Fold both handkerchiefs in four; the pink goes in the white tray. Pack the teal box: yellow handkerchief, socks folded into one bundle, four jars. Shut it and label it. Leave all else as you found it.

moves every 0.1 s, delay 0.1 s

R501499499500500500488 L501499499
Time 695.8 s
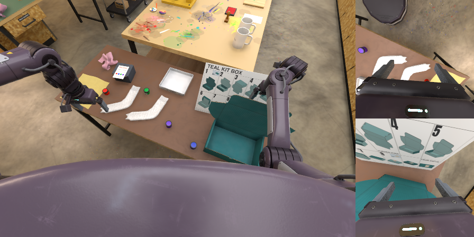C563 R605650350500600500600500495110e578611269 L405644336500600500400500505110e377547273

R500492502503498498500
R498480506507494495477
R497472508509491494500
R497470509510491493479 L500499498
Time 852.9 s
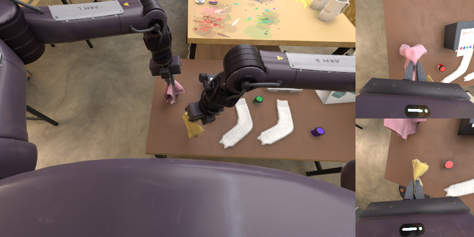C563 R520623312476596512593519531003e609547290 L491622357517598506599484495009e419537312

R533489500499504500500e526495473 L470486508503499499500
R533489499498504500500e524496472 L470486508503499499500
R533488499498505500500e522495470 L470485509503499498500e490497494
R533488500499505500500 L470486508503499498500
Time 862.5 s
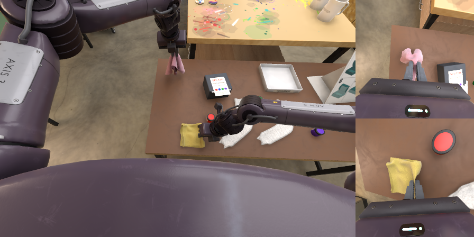C563 R527660309466593512594533509010e616564279 L498617395509594534600492495009e443537316

hold
hold
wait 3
R501494499500500499500
R502488499500500498504
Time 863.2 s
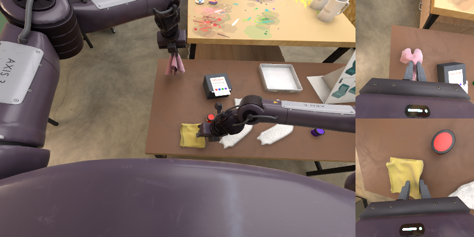C563 R527659309467593512594532509024e616564278 L498617395509594534600492495009e443537316

R503486499e501491502
R503487499500500498506
R503488499
R501487500501500498500 L499498499
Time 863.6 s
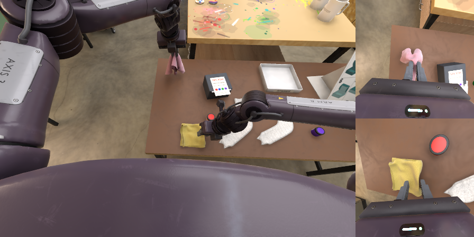C563 R529653309469594512595530509030e617560279 L498617395509594534600492495009e443537316

R499485505506498497500 L497493498501500498500
R495484509511495496500 L496487497501500497500
R494484511513494495500 L494484496501500497500
R494483512514494495503 L495485496500500497500
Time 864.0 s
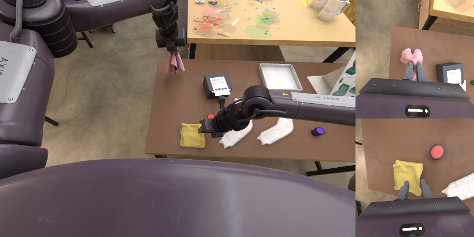C563 R528647312473594521596524516030e616558280 L497613394512593535599489495009e438535316

R494483512514495496500 L496485496500500496500
R494484512514495496500 L496484496501500496500
R494484512513494495500e494494509 L496484497501500497500
R494483512513494495500e494494508 L496485497500500497500
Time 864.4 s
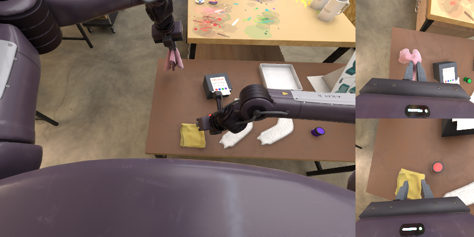C563 R526640318477589539595513528033e615556283 L496607393517592536599484495009e432533315

R495483512514495496500e496495505 L495485497500500497500
R494484512514495496503e498499504 L495484496501500496500
R491486519515495500500e504501495 L495482494501500496500
R488486526515496506500e511501486 L495481493500500496500
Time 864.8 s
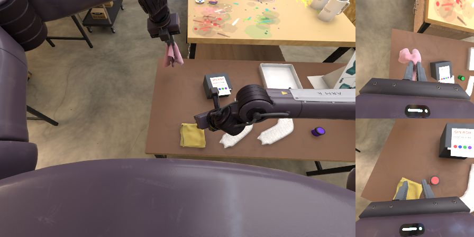C563 R524633324477581554593500538036e614555283 L494600392522591536598479494009e426531313

R489487529516496508500e511502485 L495480493499500496500
R489487530517496508500 L496479494500500495500
R490486530517496508500 L495480494500500495500
R489486530516496508504 L495480493499500495500
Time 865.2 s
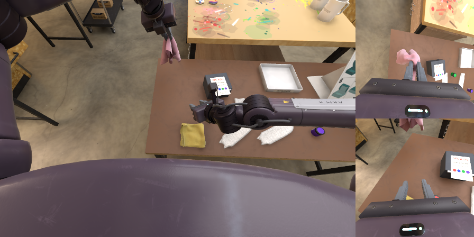C563 R519628337466563570590501543036e617557279 L492592390528589536596473495009e420528311

R489486530517496508500 L495479493499500495500
R490487528516496508500e491509509 L495481494500500496500
R494491517510498505500e493506507 L497489496
Re496503504 L499496497500500499500
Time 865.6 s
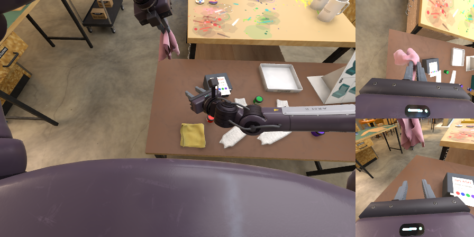C563 R515623350457542580588500548040e615560282 L490584388533587536594466495009e416527308

L500499498
hold
R500499499501500500500
hold
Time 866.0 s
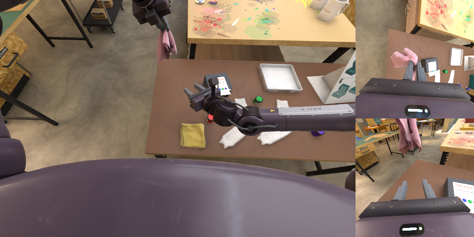C563 R514622350456541580588500548040e615560282 L490583388534587536594466495009e416527308

hold
hold
hold
hold
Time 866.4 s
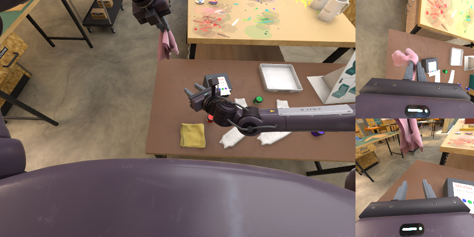C563 R514622350456540580588499548040e615561282 L490583388534587536594466495009e416527308

hold
hold
hold
hold
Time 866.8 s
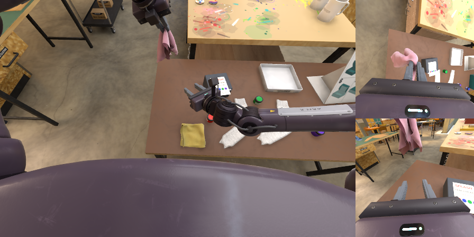C563 R514622350456540580588499548040e615561282 L490583388534587536594466495009e416527308

hold
hold
hold
hold
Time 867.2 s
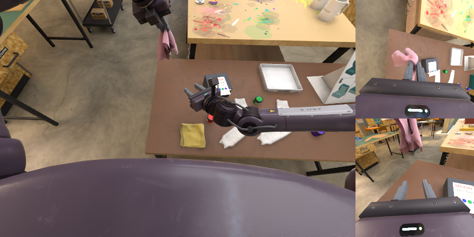C563 R514622350456540580588499548040e615561282 L490583388534587536594466495009e416527308

hold
hold
hold
hold
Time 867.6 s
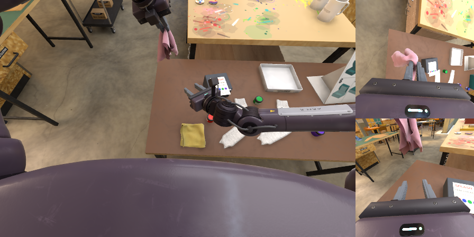C563 R514622350456540580588499548040e615561282 L490583388534587536594466495009e416527308

hold
hold
hold
hold
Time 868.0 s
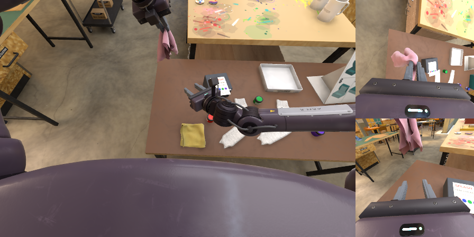C563 R514622350456540580588499548040e615561282 L490583388534587536594466495009e416527308

hold
hold
hold
hold
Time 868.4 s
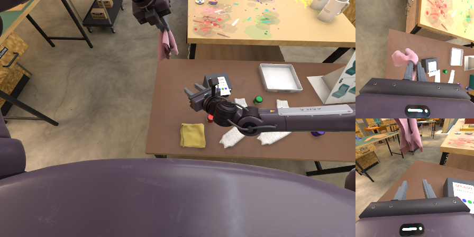C563 R514622350456540580588499548040e615561282 L490583388534587536594466495009e416527308

R508501491495496497500 L501505490499501501500
R516503484491493493497 L502511481498501503500
R520502480489492491500 L504512477497501503500
R520503480488492491500 L504512477497501503500
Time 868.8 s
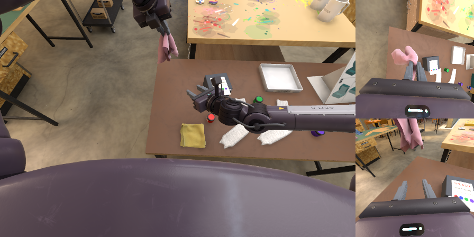C563 R519623346454550573584498554040e621554275 L491587383532589533595468495009e415528308

R520503481488492491500e509479486 L503513478497501503500
R519503482488492491500 L502514479497501503500
R519503482488492490500 L502513479497501503500e502500501
R519504481489492490500 L503513478497501503500
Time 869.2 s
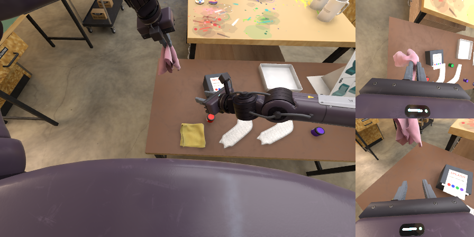C563 R527624338454568557577498564040e625547268 L492593374528592529596472494009e414529308

R519503480489492491500 L503512478497501503500
R519503481489492491500 L503513477497501503500
R515504487492492489497 L503515475496501503500
R511506492496491486496 L502517473496501503500
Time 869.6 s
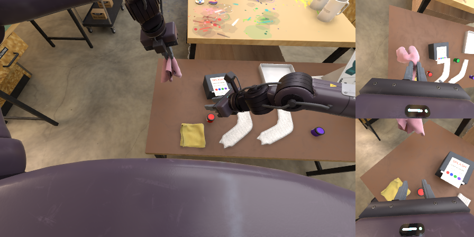C563 R536626330458581540568499573034e625543266 L494599364524594525597477494009e414530309

R508507493497491485500 L501518472496500503500
R508506493498492486500 L501518472496500503500e503503502
R509506493498491486500 L502518472496501503500e505495501
R510506493498491485500 L503517472496501504500e508494502
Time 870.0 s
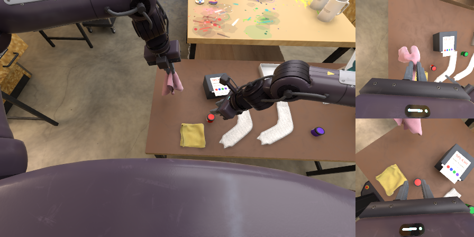C563 R540629327472590532556489582033e622540273 L495607352520596518598481495009e415530309

R509506493498492485500 L503517472496501504500e509501504
R508506493499492487500 L502517474497501503500e507505504
R505504496499495492500 L500516487498500503500
L500514501499500503500
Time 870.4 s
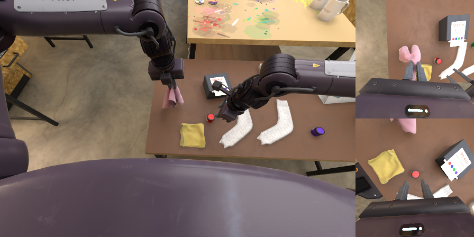C563 R544632325487595527542481588033e617537280 L496615342514598513599486494009e418531311

L500513507500500502500
L500514508501500502500
R499499499 L500515512
L500515516
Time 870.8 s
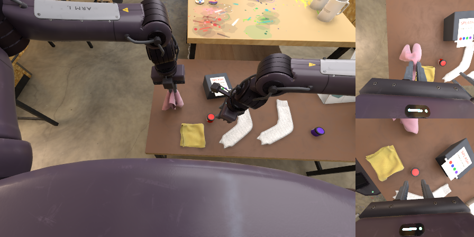C563 R544632325488596527542481589033e616537281 L497621345511599513599490494009e422534313

L500515518500500501500
L500515518
L500515518
L500515517
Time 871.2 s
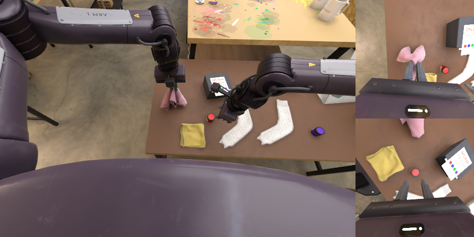C563 R544632325488596527542481589033e616537281 L497628353510599513599491494009e427538314

L500514517501500501500
L500515518
L500515518
L500515518
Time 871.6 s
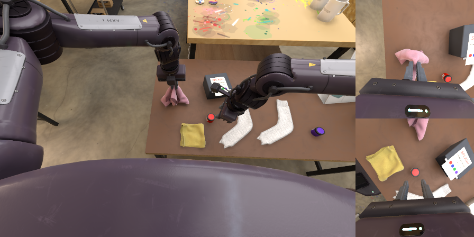C563 R544632325488596527542481589033e616537281 L497635362508599513600492494009e433542316

L500515517500500501500
L500515518501500501500
L501514518502500501500
L500513518503500501500
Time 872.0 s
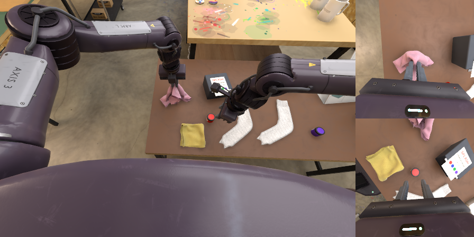C563 R544632325488596527542481589033e616537280 L498642370507599514600493494009e440546317

L500514517503500501500
L500514518503500500500
L500514518503500500500
L500513518504499500500
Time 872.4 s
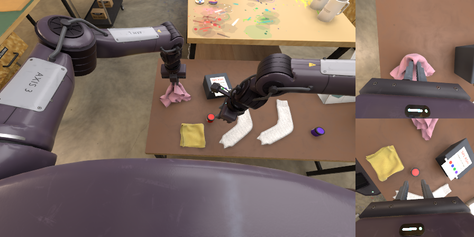C563 R544632325488596527542481589033e616537280 L498649379506598517600495494009e447551317

L500514517504499501500
L499514518503500501500
L500513518503500501500
L500512516503500501500
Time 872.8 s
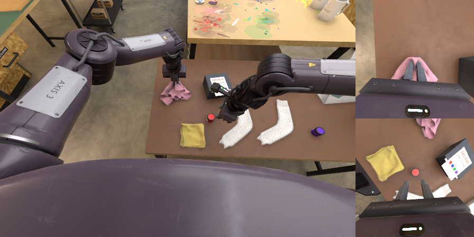C563 R544632324488596527542481589033e616537280 L499656387505598521600496494009e458558315

L500507509
hold
L498498498
L497498497501500499500
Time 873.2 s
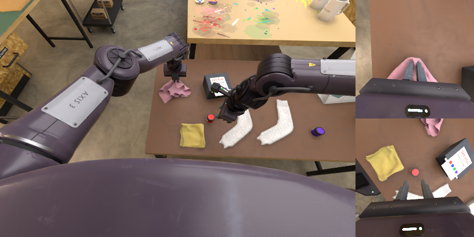C563 R544632324488596527542481589033e616537280 L499659391504597523600497494009e463562313

hold
L498499497
hold
hold
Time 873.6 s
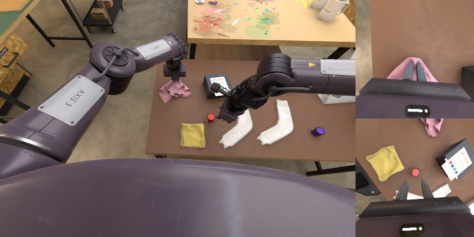C563 R544632324488596527542481589033e616537280 L499659391505597524600496494009e462562313

hold
L498498497500500500521
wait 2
L498498498
hold
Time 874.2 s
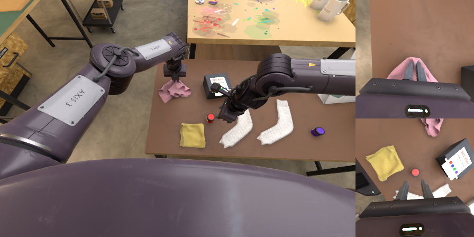C563 R544632324488596527542481589033e616537280 L499658391505597524600496494009e462562313

hold
hold
hold
hold
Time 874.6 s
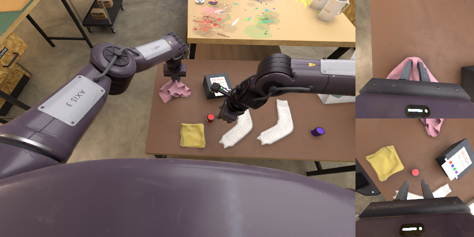C563 R544632324488596527542481589033e616537280 L499658391505597524600497494030e462562313

hold
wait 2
L497498496
L497498495
hold
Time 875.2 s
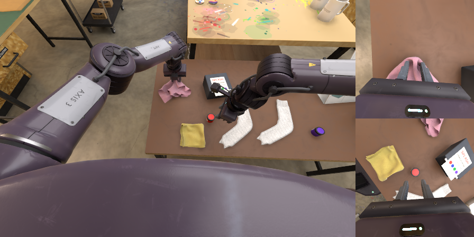C563 R544632324488596527542481589033e616537280 L499658391505597524600497494030e460561314

hold
hold
hold
L498492497500498499500
L497484496500497498500
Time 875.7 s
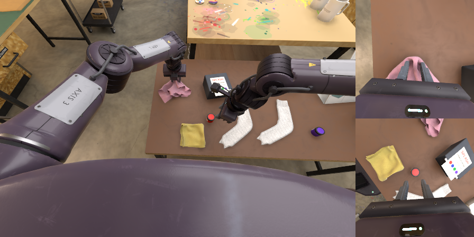C563 R544632324488596527542481589033e616537280 L499658390505597524600496495030e459560314

L497479496500496498500
L498480496500496497503
L498480496499496497500
R499499500 L497482495499496498500
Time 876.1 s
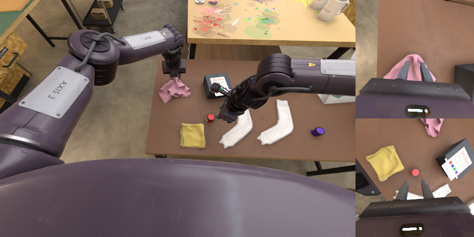C563 R544632324488596527542481589033e616537280 L498650390507597524600493501030e452554316

R497499503500499500500 L496488493499491497500
R494500507500498499500 L494495491497486496500
R492500509499498499500 L493497490496484496500
R492500510499498500500 L494498489497483496500
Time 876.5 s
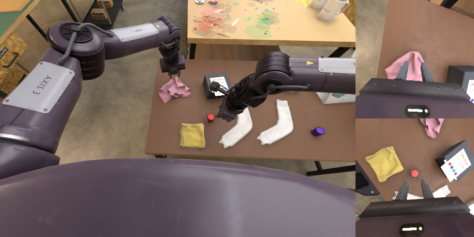C563 R543632327488596526540481589033e614536284 L497645387508597522598488517033e446552317

R494500510499498500500e490495510 L494498489497483496500
R494499509499498499500e491497510 L494498489497484496500
R494499509e491500510 L493497490497484496500
R494500509499498500500e491499509 L493498490497484496500
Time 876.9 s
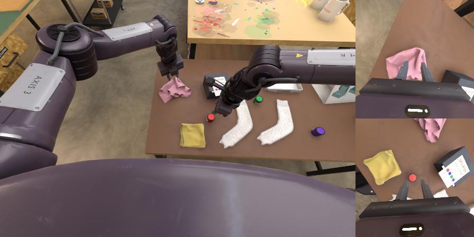C563 R540633332487596524538482591033e610536287 L495645383508598520590484541033e441553316

R493500509499498500500 L494498490497483496500
R493500509500498499500 L494498489496483496500
R494500509500498499500 L494497489496484496500
R494499510499498500500 L494498490497484496500
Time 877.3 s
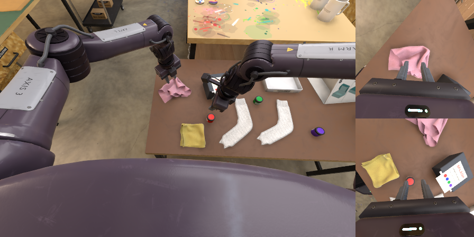C563 R538633336487597523535483592033e607535291 L492644379509598517575482564033e435555316

R494499510499498500500 L494498490497484496500
R494500509499498500500 L494497490497484496500
R494500509 L494497490497484496500
R493500509500498499500 L494498490497483496500
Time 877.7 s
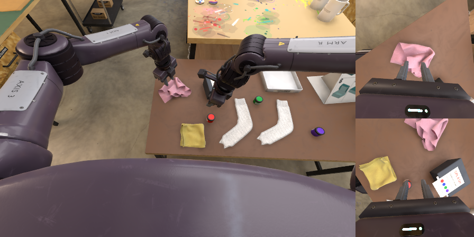C563 R536633341487597521532485593033e603535294 L490643375511598515556481581033e429557314

R494500509499498499500 L494498490497483496500
R494500510499498500500 L494498489496484496500
R494500510499498500500 L494498489496484496500
R494500509 L495497490497484497500
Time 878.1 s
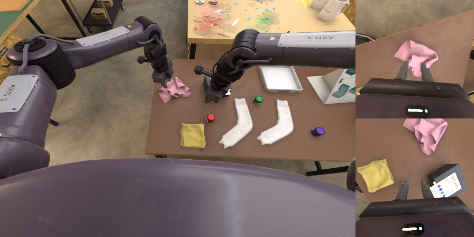C563 R533634345487597519529486595033e599535297 L487643371514598513532483593033e424559313

R493502508500498500500 L496500491497483498500
R493504508500497500500 L497503492496483498500
R493506508499498499500 L498504492496483498500
R492507508499498499500 L498503492496483499500
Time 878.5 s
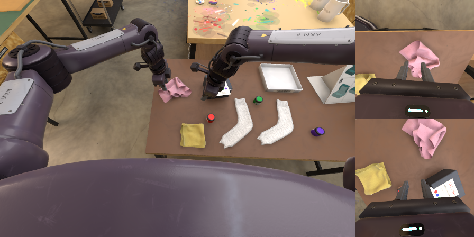C563 R530635350487598518526486596033e595537300 L486643368514598512506487599033e422562312

R492507508499498500500 L498504492496483499500
R493506508500498500500 L498503492496483498500e502501501
R493506507500498500500 L498503492496483499500e502502500
R493506507499498500500 L498503492496483499500
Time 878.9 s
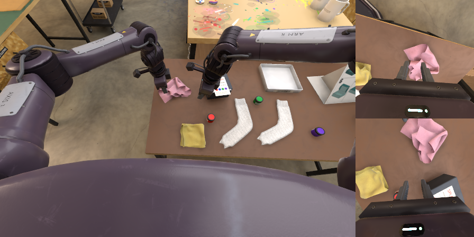C563 R527639354487598516523488597033e590539303 L485645365513599509480494598033e421563311

R493506508499498500500 L499504492496483498500
R493506508500498500500 L498504492496483499500
R492506507500498500500 L498503492496483499500
R493506507499498500500 L499503492496483499500e501501500
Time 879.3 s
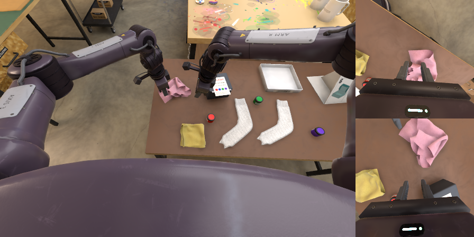C563 R524642357486598514520489597033e585541305 L484647362513599506455500589033e421566310

R493506508499498499500e482503507 L498503492496483498500e499497501
R493506508499498499500 L498503492496483498500e499499500
R492506508500498500500 L498504492496483499500
R493506507500498500500 L498504492496485499500
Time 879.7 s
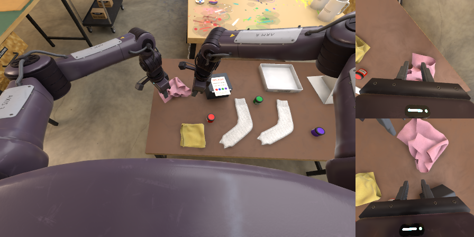C563 R520645362487598512517490598033e578542308 L484649359514599504433507574033e419566309

R497503504 L499501495498491499500
hold
hold
L501499499500500500500
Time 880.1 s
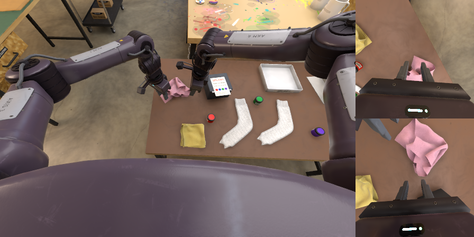C563 R519646363487598511515491598033e576543308 L483650358514599503425509566033e418567309

hold
hold
L501500499
R502500499 L502500500
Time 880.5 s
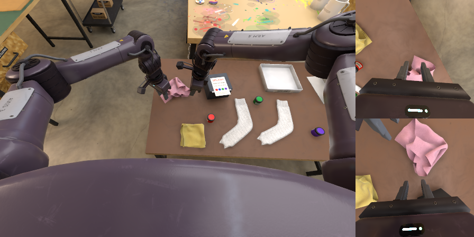C563 R519646363487598512515490598033e576543308 L484650358514599503425509566033e419567309

hold
hold
R500499498
L500499499
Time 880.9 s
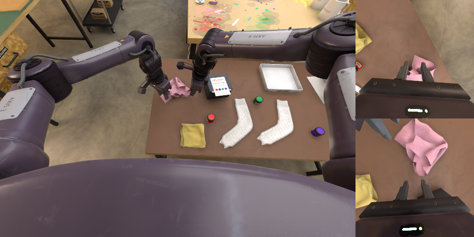C563 R519646363487598512515491598033e577543308 L484650358514599502425509566033e419567309

R501498498 L500500499
R505494492503505502500 L501506501500503503500
R509489486506510504500 L502512502499506506497
R512486483507513505500 L503513502499507506500
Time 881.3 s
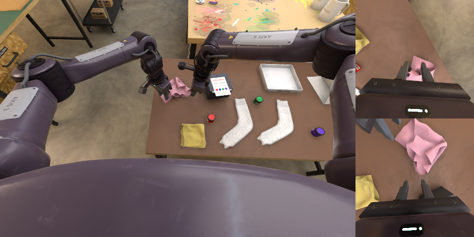C563 R522644360485597517523487596033e584542306 L484653359510599501428507569033e424567310

R512485483507513506503 L503514502500507506500
R510486483507512506500 L502514503500507506500
R509487485507511505500 L501514502500506506500
R505492491504507503500 L500510501500504504500
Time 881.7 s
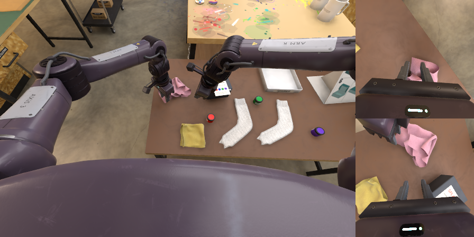C563 R526638354481593531542479588036e598541299 L485659361501600500435501576030e432568313

R501497496 L500507499
L499505499
R499500499500500499500 L499505499
L500504499
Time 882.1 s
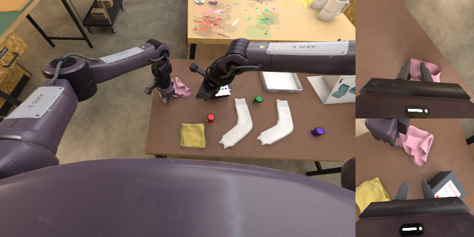C563 R526638353482593532544479587036e599541298 L485662361500600500436500577030e435569312

L500504498
hold
hold
hold
